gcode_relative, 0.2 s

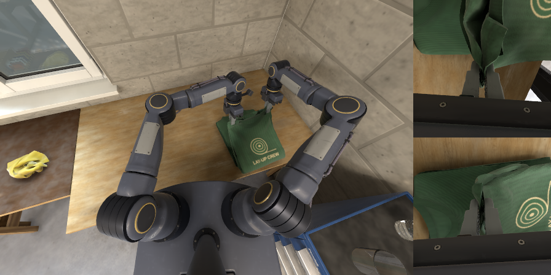R 556 -356 931, -19 -6 -98, -92 -33 21, 7. L 485 -156 933, -19 -7 -98, -92 -33 20, 7. Base. Head -2 61. Camera 40 -5 1578, 48 -2 -88, -4 -100 0

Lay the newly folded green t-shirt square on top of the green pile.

T1 G91 G1 X7.2 Y2.2 Z-10.7 A0.0 B0.0 C0.0 S5.1
T2 G91 G1 X7.4 Y2.2 Z-10.5 A0.0 B0.0 C0.0 S4.5
